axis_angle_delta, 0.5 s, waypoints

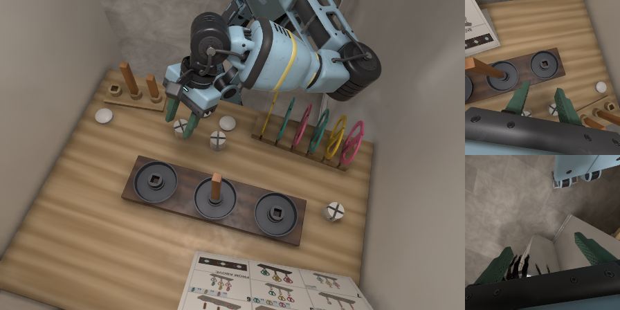R 255 -338 399, 0 0 -100, 0 100 0, 110. L 407 515 249, 44 19 -88, 39 -92 0, 46. Base. Camera 464 832 834, -21 -32 -92, -91 41 7

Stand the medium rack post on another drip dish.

right position: 0.0 0.0 0.0
left position: 4.0 -16.8 -2.2; rotation: -0.03 0.28 -0.96 35.2
base: 0.0 0.0 0.0
